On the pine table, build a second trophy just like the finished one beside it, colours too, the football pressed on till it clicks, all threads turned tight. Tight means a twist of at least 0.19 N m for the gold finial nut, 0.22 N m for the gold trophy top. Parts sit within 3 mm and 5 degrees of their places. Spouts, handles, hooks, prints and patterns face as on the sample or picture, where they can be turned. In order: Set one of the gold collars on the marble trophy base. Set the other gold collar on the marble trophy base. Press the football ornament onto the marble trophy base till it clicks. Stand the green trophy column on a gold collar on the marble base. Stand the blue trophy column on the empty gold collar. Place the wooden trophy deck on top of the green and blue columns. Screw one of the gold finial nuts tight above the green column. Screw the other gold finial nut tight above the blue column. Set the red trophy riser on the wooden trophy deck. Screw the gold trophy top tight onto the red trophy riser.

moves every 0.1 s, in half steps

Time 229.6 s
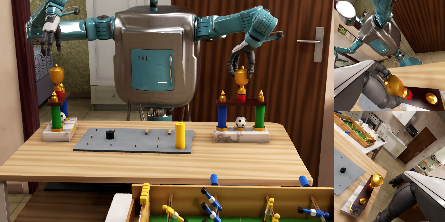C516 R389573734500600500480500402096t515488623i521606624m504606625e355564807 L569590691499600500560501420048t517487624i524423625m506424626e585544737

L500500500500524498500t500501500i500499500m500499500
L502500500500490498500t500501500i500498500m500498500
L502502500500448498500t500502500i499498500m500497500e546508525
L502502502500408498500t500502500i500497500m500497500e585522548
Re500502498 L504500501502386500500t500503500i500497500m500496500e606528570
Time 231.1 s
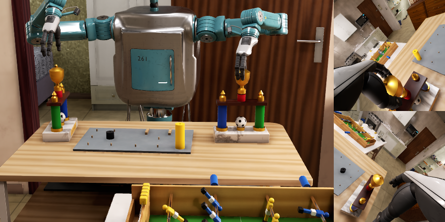C516 R389573734500600500480500402096t515488623i521606624m504606625e355564807 L569590691500600501521499598057t515489625i524418625m507417626e617554772

L500500500500390500500
L500500498500382500500
L500500498498378500500
L500500498500376500500e430444420
L502500500502376500500
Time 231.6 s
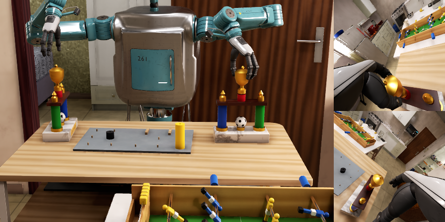C516 R389573734500600500480500402096t515488623i521606624m504606625e355564807 L569590691499600500426499567057t515489625i524418625m507417626e606543756

L500498502502374498500e418460427
L498500502502376498500e413464434
L498500500502376500500e417472446
L500502500500376500500e419476453
L500502500500376498500e423476465
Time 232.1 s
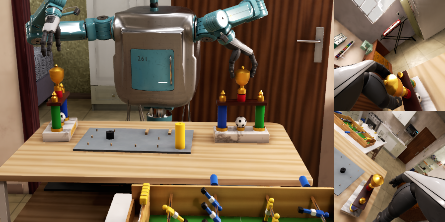C516 R389573734500600500480500402096t515488623i521606624m504606625e355564807 L569590691499600501408499461057t515489625i524418625m507417626e585534741

L500498500500392498500t500495500i500505500m500505500e435482473
L498496500500422500500e455492481
L500500500500454500500i500505500m500505500
L500500498500480500500t500501500i499500500m500502500
Lt501495500i499503500m500503499
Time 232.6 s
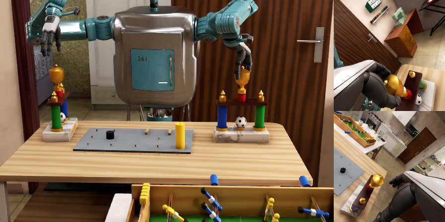C516 R389573734500600500480500402096t515488623i521606624m504606625e355564807 L569590691500600500448500415051t514487625i524421625m507421626e575533736

Lt502488499i499506500m500505499
Lt502483498i499509499m499508498
L500500500500504500500
L500500500500516500500t502484498i499510499m500510498e501490506
L500500500500536500500t502484497
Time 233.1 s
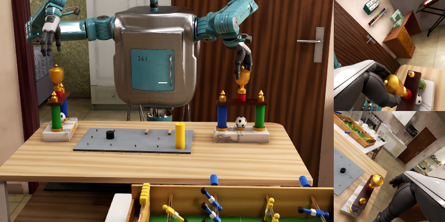C516 R389573734500600500480500402096t515488623i521606624m504606625e355564807 L569590691500600500441500419048t515485625i524421626m506422625e575532736

L500500500500570500500t501484497m500509498
L502500500500602500500e536468535
L502500500498620502500
L502500498500624502500e574494550
L500502498500622502500e590526551
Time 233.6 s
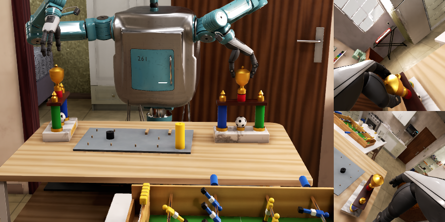C516 R389573734500600500480500402096t515488623i521606624m504606625e355564807 L569590691500600501400500503048t515485624i524422626m506422625e586527746

L500502498498622500500e601554555
L497500496498622500500e602576561
L497500496500624502500e593586566
L497500496500624502500
L498500498500622502500
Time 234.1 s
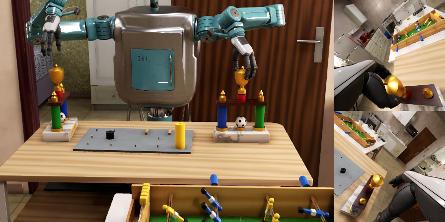C516 R389573734500600500480500402096t515488623i521606624m504606625e356564807 L570590691500600500458499591048t513485624i524422626m506422625e610545762

L498500498500616500500
L498500498500612502500
L496500499500608502500
L496500499500604502500
L496500499500602502500
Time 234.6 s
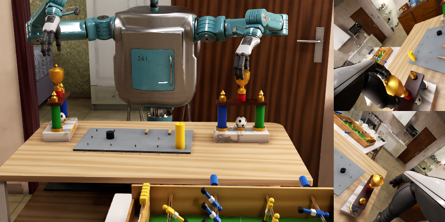C516 R389573734500600500480500402096t515488623i521606624m504606625e355564807 L570590691500600500553500585048t514486624i524423626m506423625e617555773

L496500499502602502500
L496500501502604500500
L496500501502612500500
L496500501502618500500
L496500501500622500500e425474405
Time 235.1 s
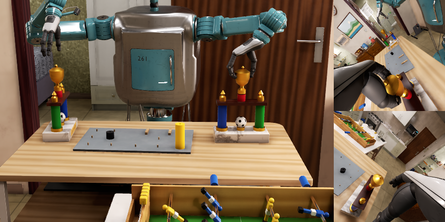C516 R389573734500600500480500402096t515488623i521606624m504606625e355564807 L569590690500600500600500502048t515486624i524423626m506424625e609550758

L496500503500624500500
L496500503500606500500
L498500500502582500500e429490441
L498500502502570498500m500506499
L498500502502566498500t500487499i499506499m500505499e442478465
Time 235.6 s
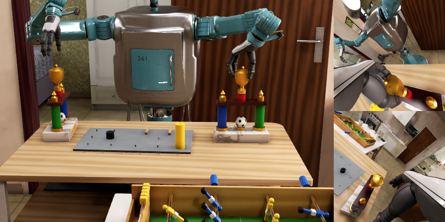C516 R389573734500600500480500402096t515488623i521606624m504606625e356564807 L569590691499600500570501428048t515486624i524423626m506424625e590547740

Re500500500 L498502502502558498500t500495500i500502500m500502500e441464473
Re500500498 L498500500502542498500t500501500i500499500m500499500e449458482
L500500500500508498500i500498500m500498500
L502500500500472498500t499501500i500498500m500497500e523502512
L502502502502428498500t499502500i500498500m500497500e566522531
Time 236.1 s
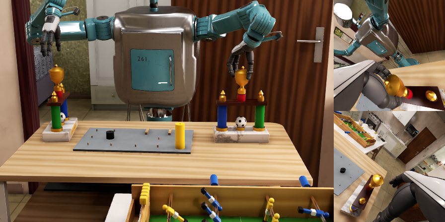C516 R389573734500600500480500402096t515488623i521606624m504606625e355564807 L568590690499600500564500423053t515489624i524421626m506422625e584541737

L504502501502394498500t500503500i500496500m500496500
L502498500500380500500i500497500e606526578
L502496500500376500500t500501500i500497500m500497500
L502498500500374500500t500499500i500499500
L500500500500376502500
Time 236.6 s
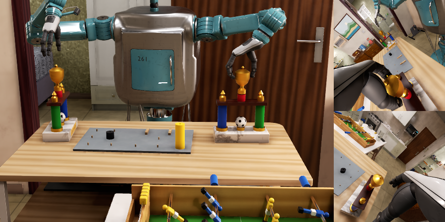C516 R389573734500600500480500402096t515488623i521606624m504606625e355564807 L569590690501600501598499520059t515491624i524417626m506417625e608548757

L500500500498384502500
L500500502498392500500t500499500
L500500500498396500500
L498500500500398502500
L500498500500396502500
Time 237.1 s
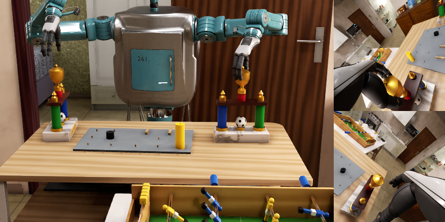C516 R389573734500600500480500402096t515488623i521606624m504606625e355564807 L569590691500600501539499592058t515490624i524417626m506417625e617555772

L500500500500394500500
L500500500500392500500e481468469
L500500498500386500500
L502498498498380500500
L502500500500376500500e435438424
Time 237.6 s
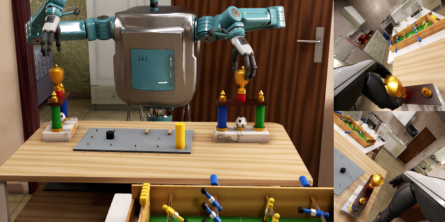C516 R389573734500600500480500402096t515488623i521606624m504606625e355564807 L569590691499600500442499581058t515490624i524417626m506417625e611546763

L500500500500376500500
L500500500502376498500e415448424
L500502500502376498500
L500500500502376500500e420482439
L498502502500376500500e424488448
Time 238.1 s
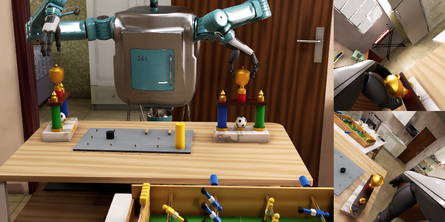C516 R389573734500600500480500402096t515488623i521606624m504606625e355564807 L569590691499600500401499483058t515490624i524417626m506417625e591536744

L498500500500378498500e422478459
L498500500502382498500t500498500i500502500m500502500e426478470
L498498498500406500500t500495500i500505500m500505500e443484479
L500498498498438500500
L500498500498468500500t500495500i500505500m500505500e487496497
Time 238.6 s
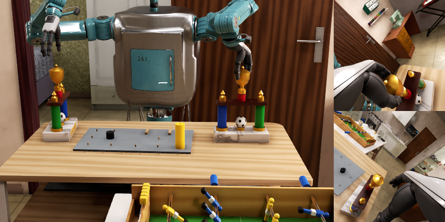C516 R389573734500600500480500402096t515488623i521606624m504606625e355564807 L569590691500600500446500416051t515486624i524420626m506421626e575532737

Lt500501500i500501500m500501500
Lt501494499i499502499m500502499
Lt501488498i499505499m500505498
Lt501483498i499508499m500507498
L500500500500508500500t501485498
L500500500500524500500t501484498i499510499m500508499
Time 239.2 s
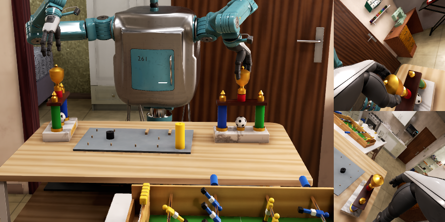C516 R389573734500600500480500402096t515488623i521606624m504606625e355564807 L569590691500600500446500416048t516484624i524421625m506422625e575532737

L500500500500552500500
L502500500500588500500
L502500500500614500500e543468540
L502500500500622500500e563482548
L500502500500622500500e581512549
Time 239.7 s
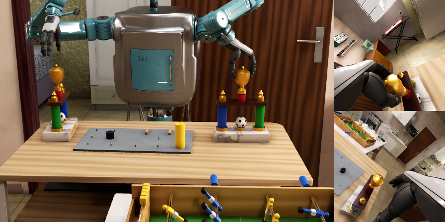C516 R389573734500600500480500402096t515488623i521606624m504606625e355564807 L569590691500600500402500480048t515485624i524421625m506422625e584526744

L500500498500622502500e594538552
L499500496500624502500e600562557
L499500496498624500500e597576566
L498500498498622500500e591588573
L498500498500622500500
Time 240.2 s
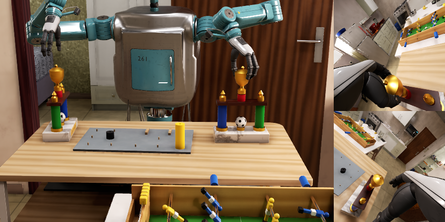C516 R389573734500600500480500402096t515488623i521606624m504606625e355564807 L569590691500600500439500579048t514484624i524422625m506422626e609543760

L498500498500620500500
L498500498500614502500
L498500498500610502500
L498500498500606502500
L496500499500604502500
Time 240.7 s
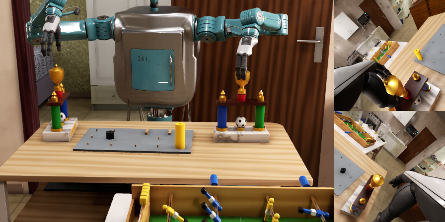C516 R389573734500600500480500402096t515488623i521606624m504606625e355564807 L570590691500600501536499593048t514485624i524422625m506423626e617555773

L496500499500602500500
L496500499500602500500
L496500499500606502500
L496500501502616502500
L496500501502622500500e432470410
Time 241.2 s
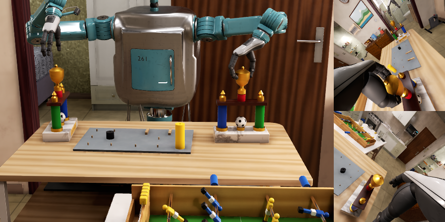C516 R389573734500600500480500402096t515488623i521606624m504606625e355564807 L570590690500600500597500524048t515485624i524422625m506423626e611551761

L496500501500624500500
L496500501500616500500
L496500503502596500500e422490430
L496500503502580500500
L496500503502572498500t500485498i499507499m500506498e438486458
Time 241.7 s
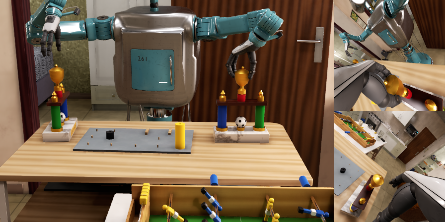C516 R389573734500600500480500402096t515488623i521606624m504606625e355564807 L569590690499600499577500436048t516485625i524422625m506423625e592547741

Re500502500 L496502503502562498500t500493499i500503499m500503499e438468468
L498500502502552498500t500501500i500499500m500499500e440456476
L500500502502522498500
L500500500502484498500t499501500i500498500m500498500
L500502500502438500500t499501500i500498500m500497500e550514524
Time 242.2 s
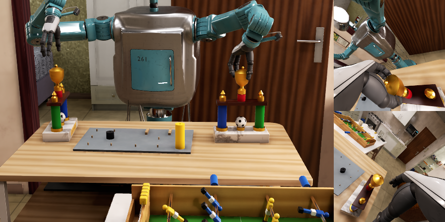C516 R388573734500600500480500402096t515488623i521606624m504606625e355565806 L569590691500600500556500417052t517488624i524421625m506422625e583541737

L502500500502402500500t500503500i500496500m500496500e586524552
L504500501502382500500t500503500
L502498502500376500500m500497500e606528590
L500498500500376500500t499500500
L500498500500376500500t499499500
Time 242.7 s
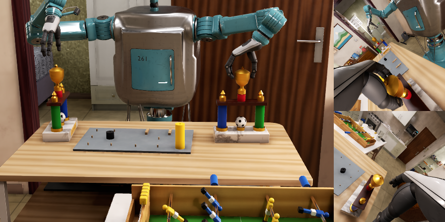C516 R389573734500600500480500402096t515488623i521606624m504606625e356564807 L569591690501600501600499502059t516491624i524417625m506418625e607547756

L500498500498382502500
L500498500498390502500t500499500
L500500500498396500500t500499500
L500500500500396500500
L500500500500396502500
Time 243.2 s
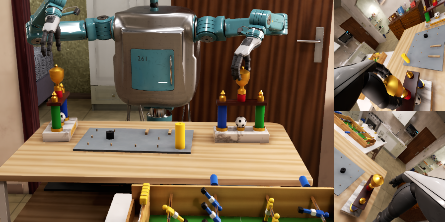C516 R389573734500600500480500402096t515488623i521606624m504606625e356564807 L569591691501600501552499585058t515490624i524417625m506417625e617554772

L500500500500396502500
L500500500500394500500
L500498500500388500500e472460455
L500500498500380500500
L502498498500376498500m501500500e439438423
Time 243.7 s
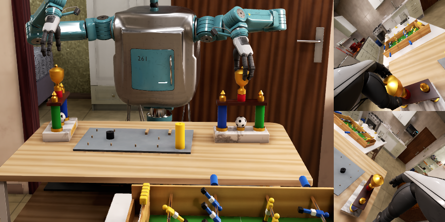C516 R389573734500600500480500402096t515488623i521606624m504606625e356564807 L569590691499600501457499590058t515490624i524417625m506417625e612548764

L500500500500376498500e426440419
L500500500500376498500e417444423
L500500502502376500500
L500500502502376500500e420478437
L498502500502376500500e420480447
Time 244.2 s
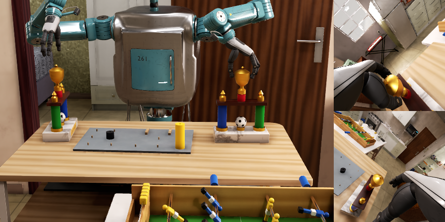C516 R389573734500600500480500402096t515488623i521606624m504606625e356564807 L569590691499600501400499501058t515490624i524417625m507417625e592536745

L498500500500376498500e422478457
L498500500500378498500i499501500m500501500e425480464
L500498500500398498500t500495500i499505500m500505500e440484476
L500498498500428500500e460494484
L500498498500460500500i500505500m500505500
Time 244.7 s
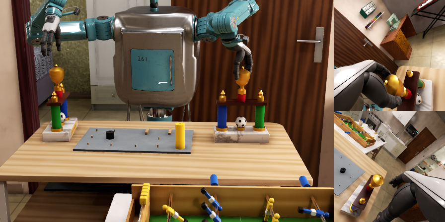C516 R389573734500600500480500402096t515488623i521606624m504606625e356564806 L569590691500600500442500419051t515487625i524420625m507421625e576532737

Lt500501500i500501500m499500500
Lt501494499i500503499m500503499
Lt501488499i499506500m500506499
Lt501484498i499508499m500508498
L500500500500504500500
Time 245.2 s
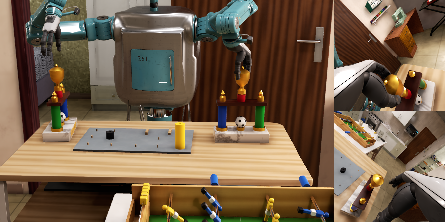C516 R389573734500600500480500402096t515488623i521606624m504606625e356564806 L569590691500600500447500415048t515485624i524421625m507422625e575533736

L500500500500518500500t501484498i499510499m500509498
L500500500500542500500e507480513
L500500500498578500500
L502500500500606500500
L502500500500620502500
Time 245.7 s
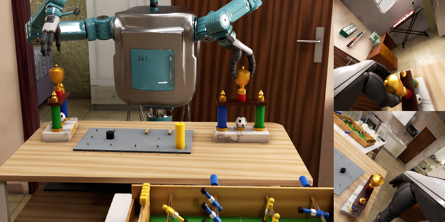C516 R389573734500600500480500402096t515488623i521606624m504606625e356564807 L569590691500600500407500463048t515485625i524421625m507422625e580528741

L502502498500624502500e576500550
L500502498500624500500e591528553
L500500498500622500500e599556555
L497502496500622502500e598574561
L498502498498622502500e592586571
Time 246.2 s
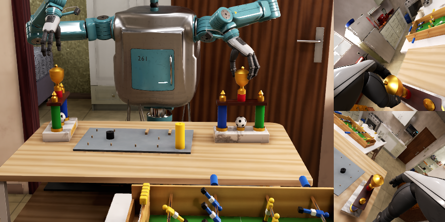C516 R389573734500600500480500402096t515488623i521606624m504606625e356564807 L570590691500600501426499567048t514484624i524422625m506422625e603537755

L498500498498622500500
L498500498500622500500t504484498
L498500498500616500500
L498500498500610502500
L496500499500606502500
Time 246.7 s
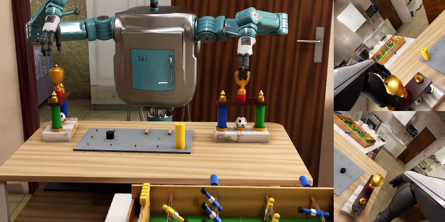C516 R389573734500600500480500402096t515488623i521606624m504606625e356564806 L570590691500600500521500598048t515485625i524422626m506423625e617554772

L496502499500604502500
L496502499500604502500
L496500499502604500500
L496500501502604500500
L496502501502612502500
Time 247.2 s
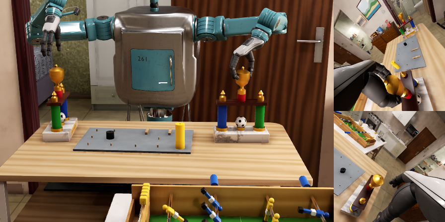C516 R389573734500600500480500402096t515488623i521606624m504606625e355564806 L570590690501600500591500541048t516485625i524422626m506423625e614552766

L496502501500620502500
L496500501500624500500e423478406
L496500503500622500500
L496500503502604500500e417486423
L498500502502584500500
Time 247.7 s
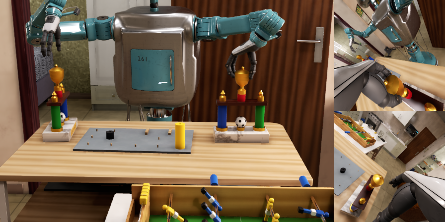C516 R389573734500600500480500402096t515488623i521606624m504606625e356564806 L569590690499600500583501444048t517486625i524422626m507424625e596548744

L498500502502576498500t500483497i499507499m500506499e434486456
L498502502502568498500t500492499i500504499m500503499e438470466
Re499496504 L498502502502554498500t500501500i500499500m500499500e442456477
L500500502500524500500
L502500500500488498500t499501500i500498500m500498500
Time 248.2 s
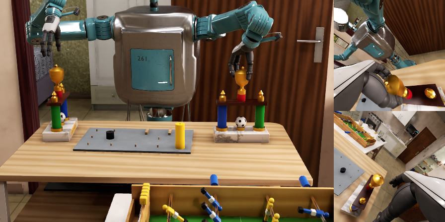C516 R388574734500600500480500402096t515488623i521606624m504606625e355564807 L569591691499600500553500415051t517488625i524421625m507423625e582541736

L502502500502444498500t499501500i500497500m500497500e548516525
L502500500502406498500t500503500i500496500m500496500e583528548
L504500499500384500500
L502498500500376500500m500497500
L500498502500374500500t499500500
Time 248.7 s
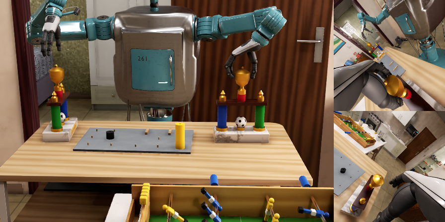C516 R389573734500600500480500402096t515488623i521606624m504606625e355564807 L569591690501600500599499489058t517491625i524417625m507418625e601546750

L500498500500374500500t499499500
L500500500498380502500
L500500500498388502500t499499500
L500500500498396502500
L500500500498398500500
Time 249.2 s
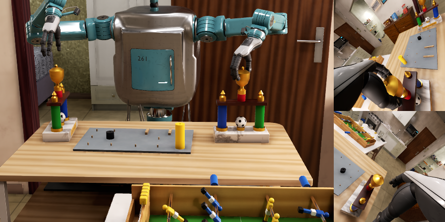C516 R389573734500600500480500402096t515488623i521606624m504606625e355564807 L569591691500600501562499579058t515490625i524417625m507417625e616553770

L500500500500398500500
L500498500500394502500
L502498500500392500500
L500500500500388500500
L500500498500382500500e461448441
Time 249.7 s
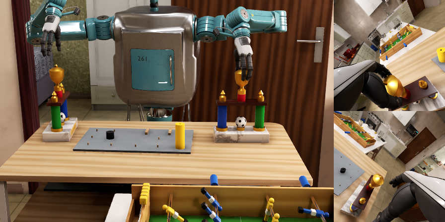C516 R389573734500600500480500402096t515488623i521606624m504606625e355564807 L569591691499600501469499595058t515490625i524417625m507417625e615551768

L500500498500378500500
L502500500500376498500e426442417
L500502500502376498500e419444423
L500500500502376498500
L500500500502376500500e420476437
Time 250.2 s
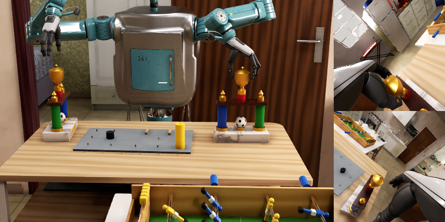C516 R389573734500600500480500402096t515488623i521606624m504606625e355564807 L569591691499600500401499515058t515490625i524417625m507417625e597538748

L498502502500376500500e422480447
L500500502500376498500e422476457
L498500500502376498500e421478463
L498498498500394500500t500495500i500505500m500505500e439488472
L500498498500426500500e460494484
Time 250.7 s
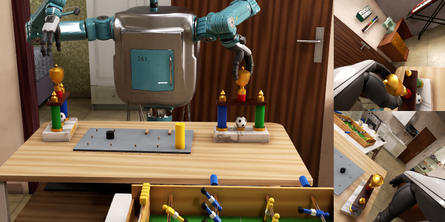C516 R389573734500600500480500402096t515488623i521606624m504606625e355564807 L569591691500600500437500422053t515488625i524419626m507420625e578533737

L502498500500458500500i500505500m500505500
L500500500500482500500t500501500i500499500m500499500
L498500500t501495500i499502500m500502500
Lt501488498i499506499m500505499
Lt501484497i499509499m500508498
L500500500500504500500
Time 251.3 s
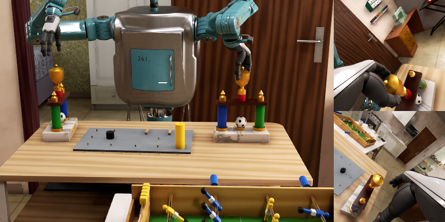C516 R389573734500600500480500402096t515488623i521606624m504606625e355564807 L569591691500600500448500415048t515485624i524421625m507422625e575533736

L500500500500518500500t501484498i499510499m499509499
L500498500498540500500e506480511
L502498500498574500500
L502500500500604500500t500484498m500508498
L502500500500620500500
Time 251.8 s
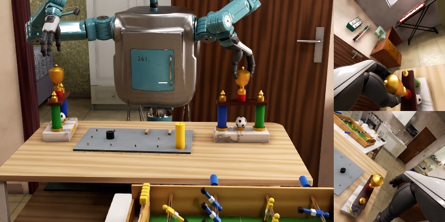C516 R389573734500600500480500402096t515488623i521606624m504606625e355564807 L569591691500600500413500451048t515485625i523421625m506423625e579528741

L502500498500624502500
L500500498500624502500e589522553
L498500498498622502500e601558555
L498500498498622502500e600576561
L498500498498622500500e592584569
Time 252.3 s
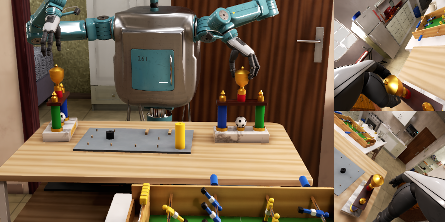C516 R389573734500600500480500402096t515488623i521606624m504606625e355564807 L570591691499600501418499557048t514485625i523422625m506422625e602537755

L498500498500622500500
L498500498500622500500
L498500498500618502500
L498500498500612502500
L498500498500606500500
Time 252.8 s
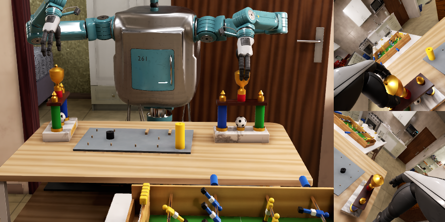C516 R389573734500600500480500402096t515488623i521606624m504606625e355564807 L570591691500600501510499599048t513485625i523422625m506422625e617553771

L496500499498604500500t504483497i500508499
L496500499500604500500
L498500498500604500500
L496500501500604500500
L496500501502612500500
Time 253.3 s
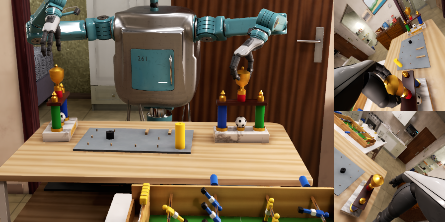C516 R389573734500600500480500402096t515488623i521606624m504606625e355564807 L570591690500600499586500551048t515485624i524422625m506423625e614553767

L496500501502620500500
L496500501502624500500e423478404
L496500503500622500500
L496500503500608500500t500483498e416486421
L496500503502592498500
